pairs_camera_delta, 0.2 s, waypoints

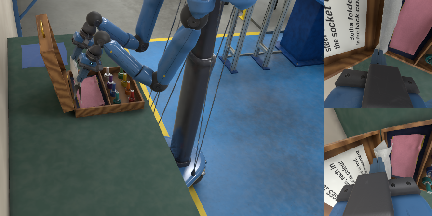R -439 -257 1767, -53 73 43, 79 24 57, 2. L -380 -135 1632, -53 73 43, 79 24 57, 2. Base. Camera 1162, 11 -76 -64

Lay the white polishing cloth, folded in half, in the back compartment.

R: position x=-8 y=+12 z=+7 rotation rx=+0.2 ry=+0.3 rz=-0.4 grip=-2 | L: position x=-8 y=+11 z=+6 rotation rx=+0.1 ry=+0.7 rz=+0.0 grip=-2 | base forward=+0 left=+0 turn_left=+0.0
